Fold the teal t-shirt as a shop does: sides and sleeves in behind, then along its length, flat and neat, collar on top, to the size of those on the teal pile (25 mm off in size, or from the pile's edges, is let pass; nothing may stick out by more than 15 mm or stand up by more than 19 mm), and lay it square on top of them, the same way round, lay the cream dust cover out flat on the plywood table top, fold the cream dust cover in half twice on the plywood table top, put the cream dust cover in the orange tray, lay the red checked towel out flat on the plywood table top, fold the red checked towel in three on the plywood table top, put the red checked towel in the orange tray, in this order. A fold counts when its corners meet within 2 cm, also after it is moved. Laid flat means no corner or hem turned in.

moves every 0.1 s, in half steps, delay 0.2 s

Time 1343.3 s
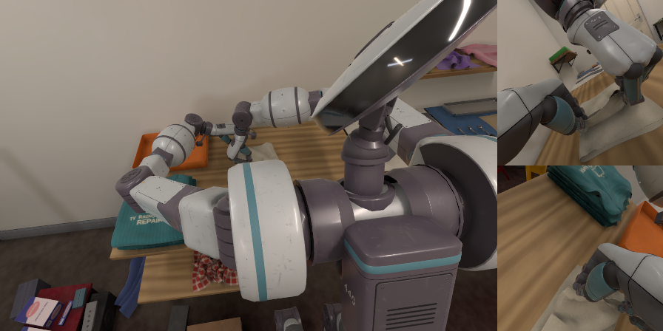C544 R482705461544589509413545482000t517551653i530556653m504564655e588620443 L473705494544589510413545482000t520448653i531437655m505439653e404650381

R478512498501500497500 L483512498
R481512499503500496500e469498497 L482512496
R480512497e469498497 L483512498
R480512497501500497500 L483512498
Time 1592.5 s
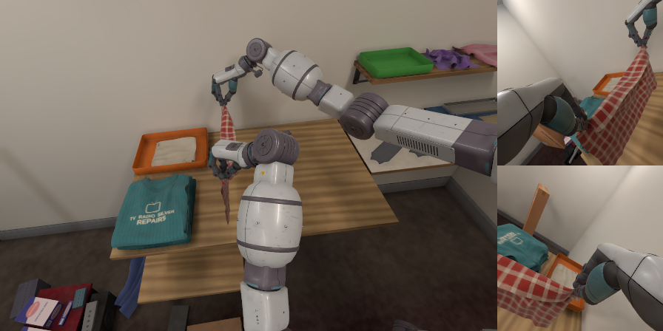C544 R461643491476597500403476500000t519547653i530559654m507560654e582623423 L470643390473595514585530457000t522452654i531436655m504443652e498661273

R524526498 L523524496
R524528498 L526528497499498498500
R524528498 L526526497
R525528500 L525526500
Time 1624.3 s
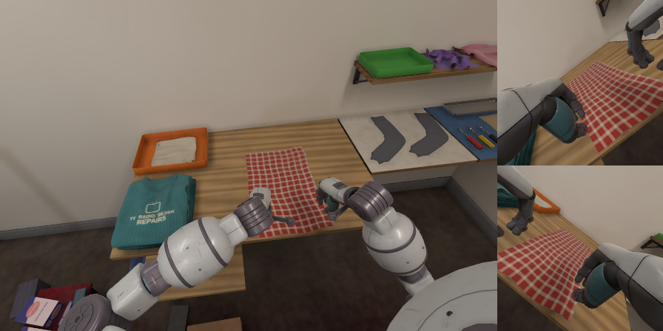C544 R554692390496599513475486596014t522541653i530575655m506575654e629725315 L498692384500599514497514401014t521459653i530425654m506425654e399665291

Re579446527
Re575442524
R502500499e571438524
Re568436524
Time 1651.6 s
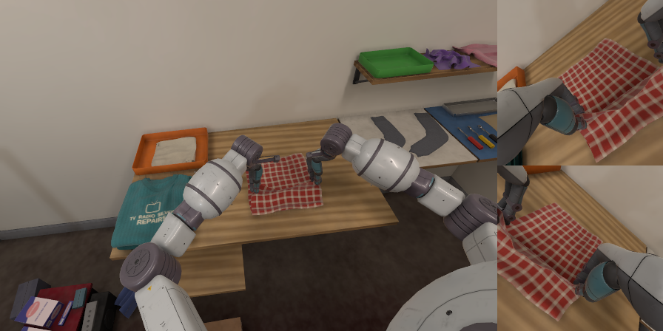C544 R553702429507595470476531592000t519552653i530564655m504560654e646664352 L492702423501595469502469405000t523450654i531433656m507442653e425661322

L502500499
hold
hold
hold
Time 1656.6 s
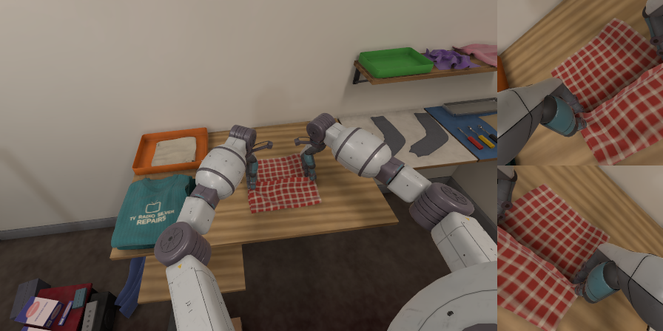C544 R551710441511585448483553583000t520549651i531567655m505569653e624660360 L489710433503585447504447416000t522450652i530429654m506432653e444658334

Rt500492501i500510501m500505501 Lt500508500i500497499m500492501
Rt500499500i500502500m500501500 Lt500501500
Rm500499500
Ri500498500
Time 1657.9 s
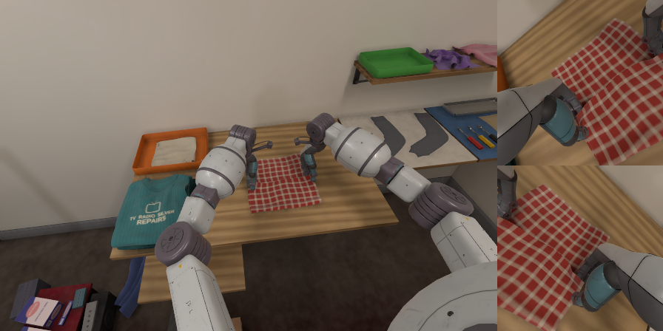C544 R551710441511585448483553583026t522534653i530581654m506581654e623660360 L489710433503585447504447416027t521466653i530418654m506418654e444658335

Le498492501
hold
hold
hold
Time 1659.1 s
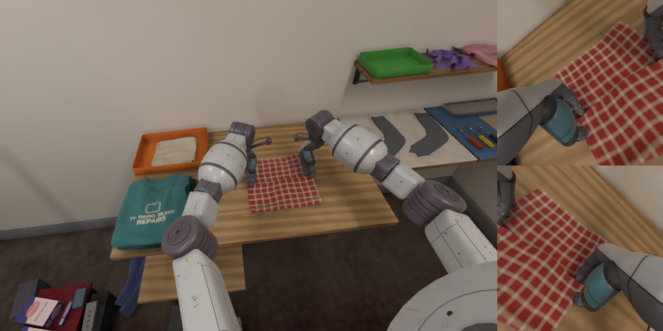C544 R551709448510585448484553583026t522534653i530581654m506581654e617657361 L488709439503585447505447416027t521466653i530418654m506418654e450655338

R497482523 L499484523
R499478514504500500500 L498478513505500502500
R497474504510500501500 L502474503510500501500
R500470496513500502500e539494496 L500470496512500500500
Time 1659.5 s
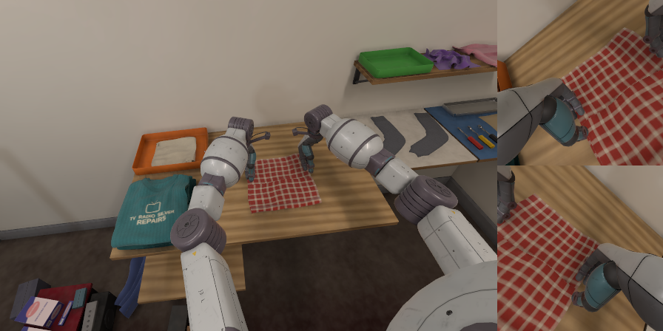C544 R550706452510585448484553583026t522534653i530581654m506581654e612654363 L487706444503585448505448415027t521465653i530418654m506418654e455651341

R500468491514500504500 L502468492513500499500
R501466490513500502500 L501464490514500501500
R499468489511500503500 L503466489512500500500
R499466489511500503500 L503466489512500500500
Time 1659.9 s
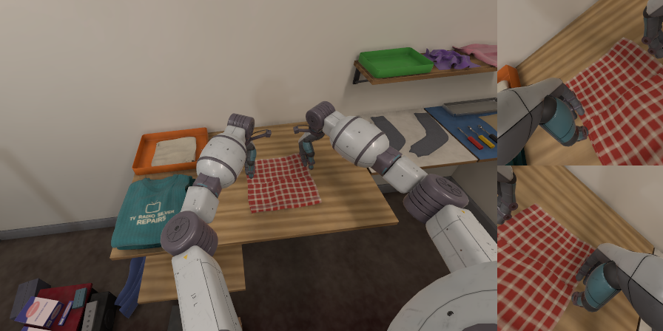C544 R550700451508590457483544588026t522534653i530581654m506581654e620653362 L488700443503590456505456410027t521465653i530418654m506418654e447652337

R498470488511500503500 L503472489512500500500e465496483
R499474487513500502500 L504476486513500499500e462496482
R497480483514498504500 L503478485512500500500
R499484482511498503500 L504484482512500500500
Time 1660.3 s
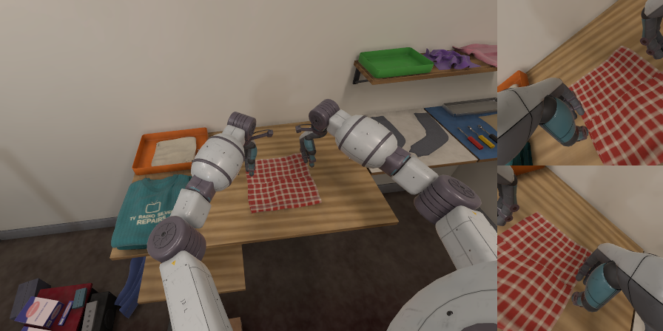C544 R549694449507593465482536592026t522534653i530581654m506581654e627653360 L488694442502593464506464407027t521465653i530418654m506418654e440651334

R499488478511498503500 L504486479512502500500
R500488475511500503500 L507488475512502500500
R499490469511500503500 L506488469512502500500
R499490466511498503500 L508492466512502500500
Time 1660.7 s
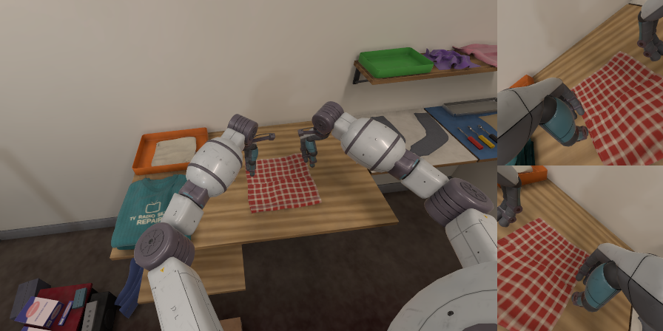C544 R549691446505596473481527594026t522534653i530581654m506581654e635655358 L489691438501596473505473404027t521465653i530418654m506418654e433652329

R499494466511498503500e539504487 L506494469511500499500
R501496469508498502500 L505494472509500500500
R501498477505498502500 L504496479506502499500
R500498484504500503500 L503498485504502500500
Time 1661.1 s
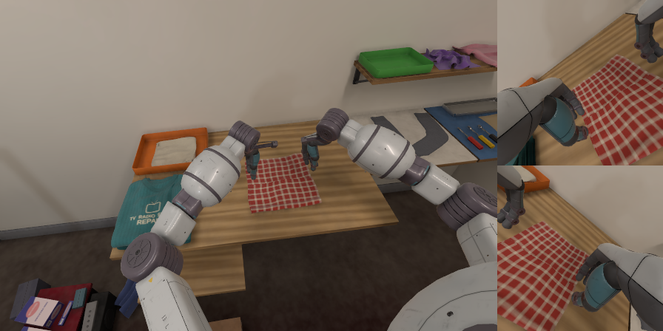C544 R549689439504598481479519596026t522534653i530581654m506581654e642657355 L490689432501598481505481402027t521465653i530418654m506418654e426655324

L502502492
R501500497500500500500
hold
L500500500
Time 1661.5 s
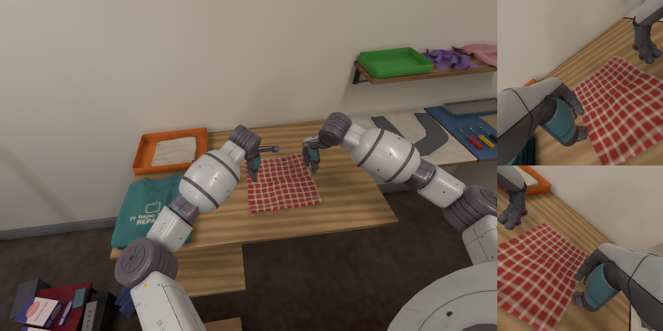C544 R549689437503599483479517596026t522534653i530581654m506581654e645657354 L491689430501599483504483401027t521465653i530418654m506418654e424656322

hold
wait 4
R500506496503500501500t500503500i500497500m500497500 L502504495502500499500t500497500i500502500m500503500
R500510491505500502500t500504500i500496500m500495500 L503510489504500500500t500495500i500503500m500504500
R500518484510500501500i500496500 L502518483510500501500i500503500m500504500e479510479
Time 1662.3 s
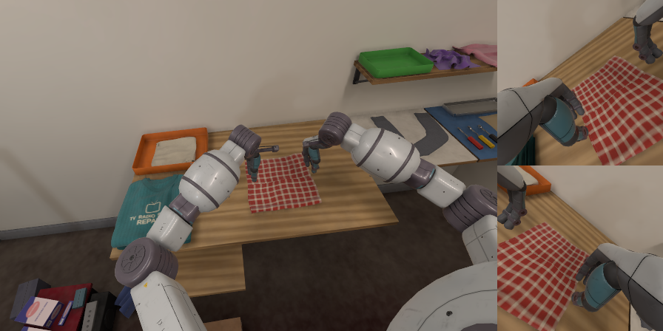C544 R549689437503598483479517596026t522534653i530581654m506581654e645658354 L491689430501599483504483402027t521465653i530419654m506418654e424656322

R498524480513500502500t500504500i500496500m500497500 L503522480513500502500t500496500i500503500m500504500e474512474
R498532476515500503500t500502500i500498500m500499500 L503530477516500500500i500503500
R500536475516500505500t501513496i500491497m500496498 L503536477516500500500t500497499i500501500m500501500
R501538477516498505500t499501500i500499500m500499500 L503538477516500500500t501487497i500508498m500504499
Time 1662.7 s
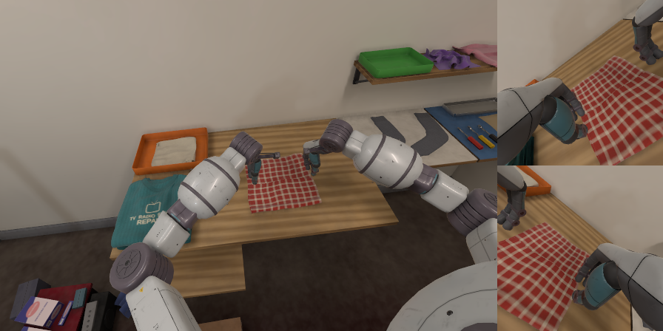C544 R549693434502600490479510597016t522539653i530576655m506576654e650662351 L491693427500600490504490401017t521460653i530422654m506423654e419659317

R499538478516498505500t500506499i500496499m500498500 L503538477518500499500t500500501i500501500m500501500
R501538481518500504500t501512497i500493498m500496499 L503540480518500499500t500496499i500503499m500502499
R499540482517500502500t500496501i500502501m500501501 L502540483516500500500t499507502i500497502m500499501
R502542487513500502500t499493502i500506502m500502501 L502540487512500500500m500499501
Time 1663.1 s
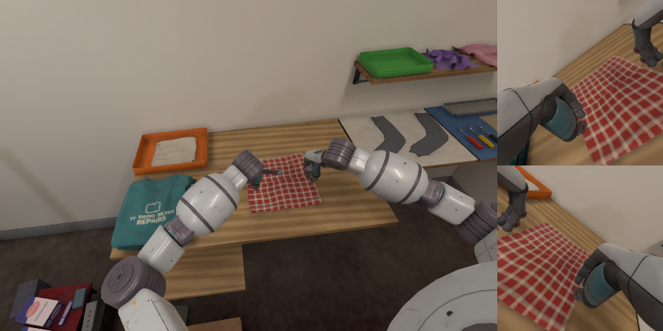C544 R549701431499600502479497598007t522545652i530571653m506574654e656668346 L492701423500600503504503400008t522454652i530427653m506426654e414665310

R501542490e513518486 L502540492507500501500i500499501e493518483
R502538495e509512491 L500538496e496512489
R501530497 L498532497e498510492
R501526497 L499528498
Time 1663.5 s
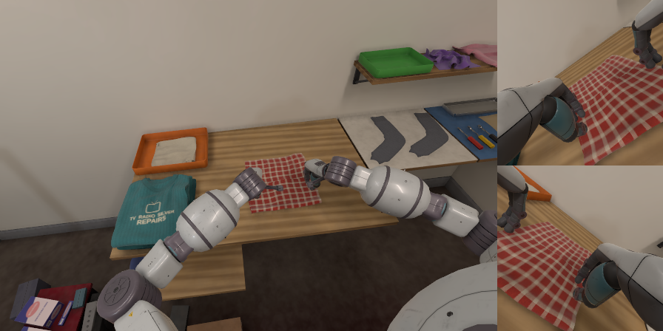C544 R549709428498599510479490597013t521542653i530575655m506575655e659672342 L492709421499599510504510401014t521459653i530425655m506425655e412670306

R499520498 L501520497
hold
R500502500 L500502500
hold
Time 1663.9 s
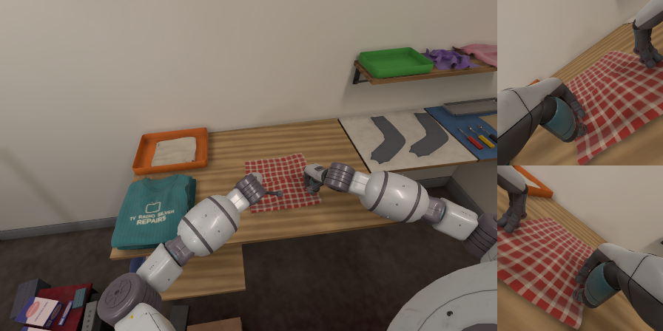C544 R549714428498599510479490597013t521541653i530575655m506575655e658674342 L492714420500599510504510401014t521459654i530425655m506425655e412671305

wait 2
R500502500 L500502500
R500504500
R500506500 L500504500
L500504500
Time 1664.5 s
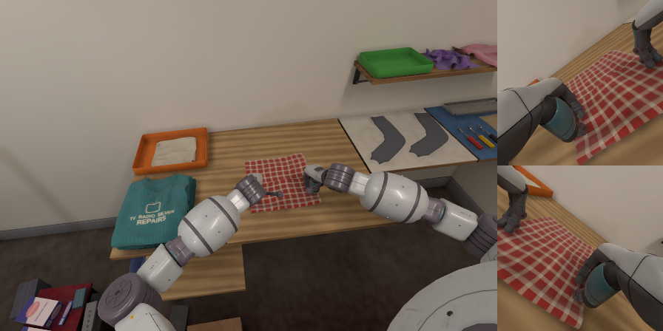C544 R549714428498599510479490597013t521541653i530575655m506575655e659674341 L492714420500599510504510401014t521459654i530425655m506425655e413672305

R500504500 L500506500
R498504501
R498506501 L498506501
Lt501500500
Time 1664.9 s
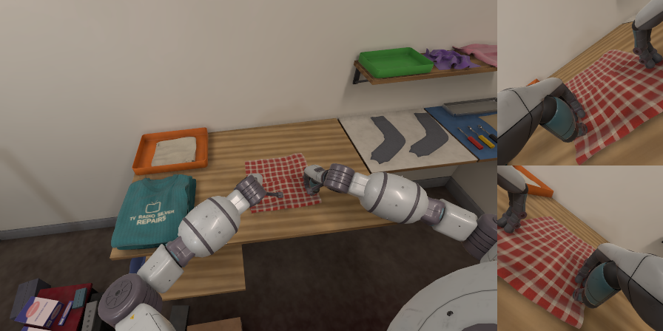C544 R549715428498599510479490597013t521541653i530575655m506575655e658675341 L492714420500599510504510401014t521459654i530425655m506425655e413672305

R501506502
Rt501499500 L501504502
hold
hold
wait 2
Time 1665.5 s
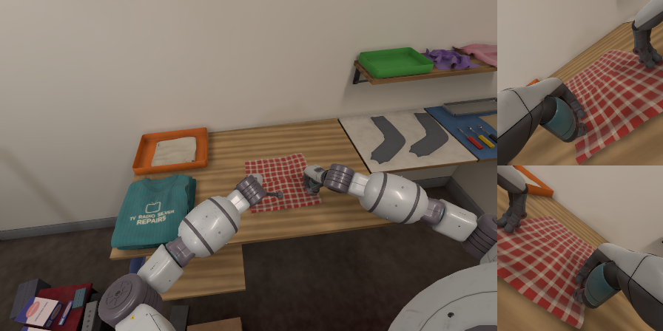C544 R549715428498600510479490597014t521541653i530575655m506575655e658675341 L492714420500599510504510401014t521459653i530425655m506425655e413672305

R499506498 L499506498
R500504496t501499501 L500506496
R501506493 L501504493t500501500
R501506490 L502504492t500502500
R501506486 L502506487t500503500
R502506483 L502506483
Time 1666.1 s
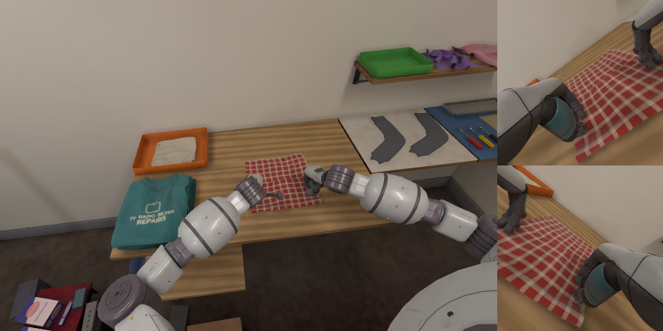C544 R549715427498599510479490597011t521543653i530575655m506575655e659675341 L492715419500599510504510401012t522457653i530425655m506425655e412672305

R504506479t501496501 L502506478t500504501
R504508475500500500500t501495501 L503506477t500505501
R504508475 L503506477
R502508476t500494501 L503506477
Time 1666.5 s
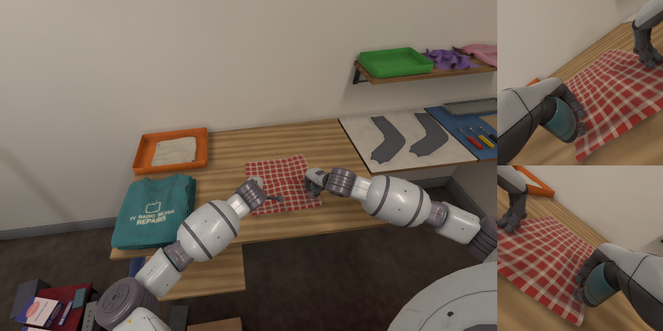C544 R550715423498599510479490597011t522543653i530575655m506575655e661676339 L493715416499599510504510401012t522457652i530425655m506425655e411673303

R502508476 L502506476t500505501
R502508476t500493502 L502508476t500506502
R503508473 L502508476
R504508475t500493502 L502508476
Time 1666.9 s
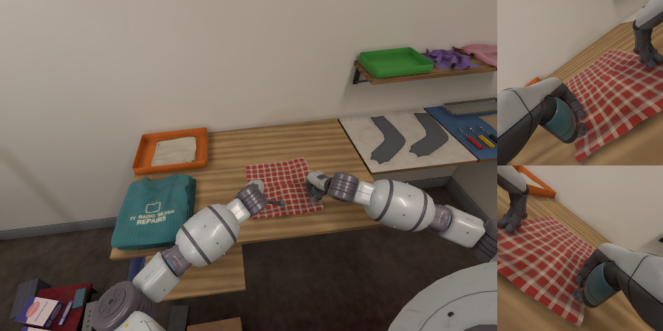C544 R550715418498599510479489597012t522542653i530575655m506575655e663676338 L493715411500599510504510401013t522458652i530425655m506425655e409673300

R504510475 L502508476
R502510476t500493501 L502508476t500506502
R501510474 L502508476t500507502
R504510475 L502508476
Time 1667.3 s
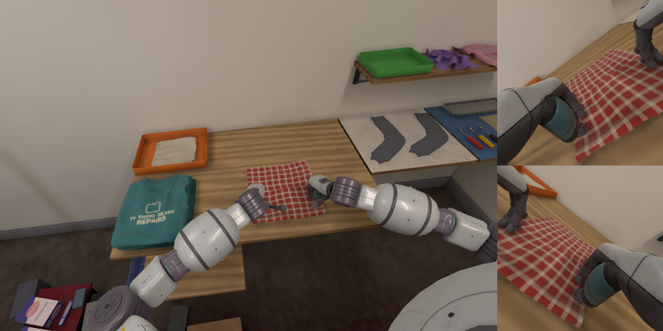C544 R551715413498599510479489597013t521542653i530575655m506575655e665677336 L494715406500599510504510401013t521458653i530425655m506425655e407674298

R504508475 L502508476
R504508475 L505508476t500507501
R502508476 L503508477
R504508475 L502508476t500507501
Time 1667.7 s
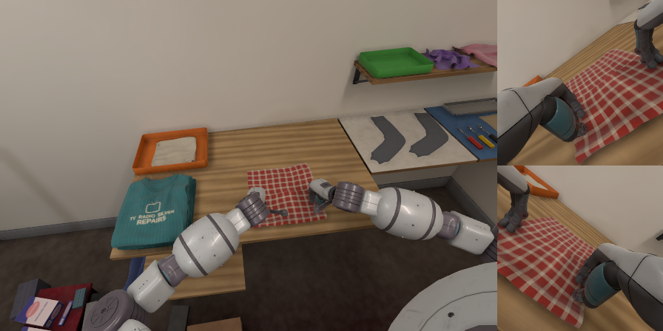C544 R551715408498599510479489597014t521541653i530575655m506575655e667678334 L494714402499599510504510401014t521459653i530425655m506425655e406674296

R504510475 L502508476
R504508475 L502508476
R501508474 L502508476
R502508476 L502508476
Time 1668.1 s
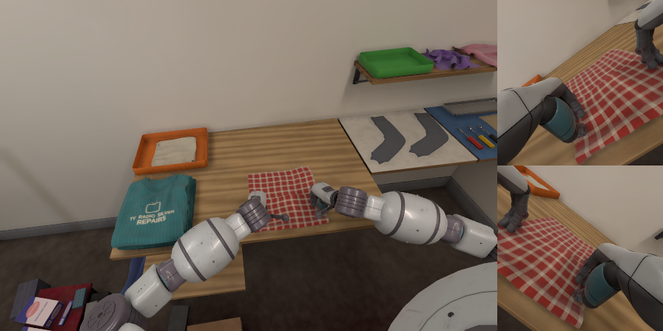C544 R552715403498599510479489597014t521540653i530575655m506575655e668678333 L495715397500599510504510401015t521460653i530425655m506425655e405675294

R502508476 L504508475
R504508475 L502506476
R504508475500500500500 L502508476
R504508475 L502508476t500505501
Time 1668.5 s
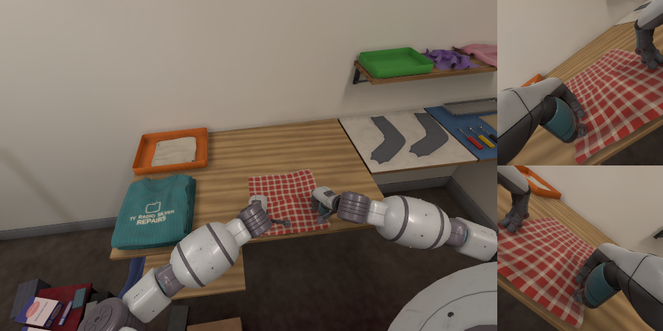C544 R553715398498599510479489597014t521540653i530575655m506575655e670679331 L495714392500599510504510401015t521460653i530425655m506425655e403675291

R504508475 L502508476
R501508474 L504508475t500504501
R501508474 L502508476
R502508476 L502508476
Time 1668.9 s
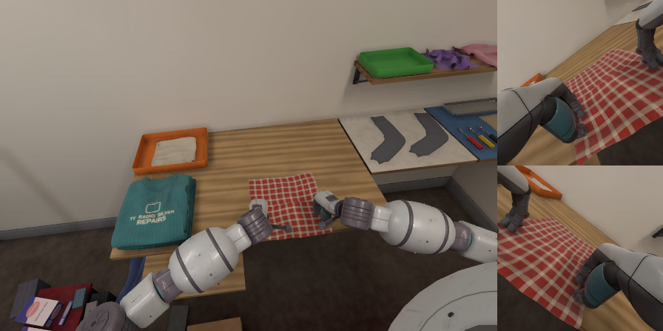C544 R553715393498599511479489597014t521540653i530575655m506575655e672680330 L496715387499599510504510401015t521460653i530425655m506425655e402675289

R503508477 L503506477
R503508480 L503506480t500504501
R502508483 L503508485
R503508485t501495502 L502508487
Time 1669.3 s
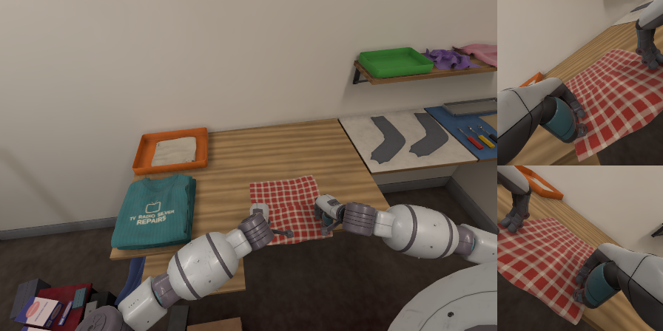C544 R554715389498599511479489597014t521540653i530575655m506575655e673680328 L496714383500599510504510401015t521460653i530425655m506425655e401676287

R503508489 L501506490
L501506493
R501508497
hold
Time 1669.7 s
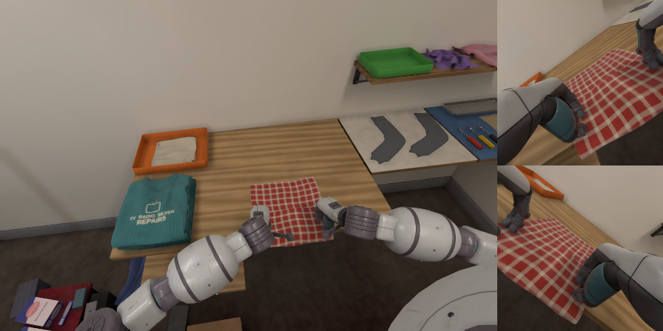C544 R554715387498599510479489597013t522541654i530575655m506575655e673680328 L496715381499599510504510401014t521459653i530425655m506425655e401676286

hold
Rt500494501
hold
hold
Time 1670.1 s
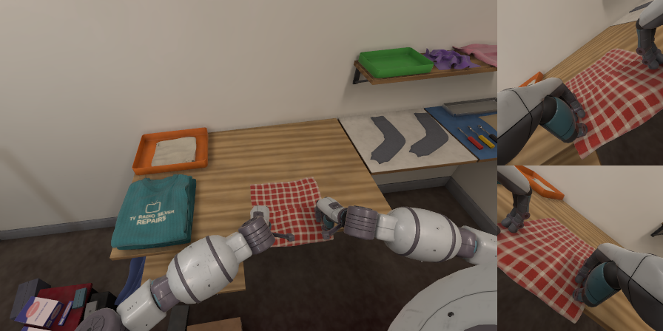C544 R554715386498599510479489597013t521541654i530575655m506575655e673680328 L496715381499599510504510401014t521459653i530425655m506425655e401676286

hold
Rt500493500
hold
hold
hold
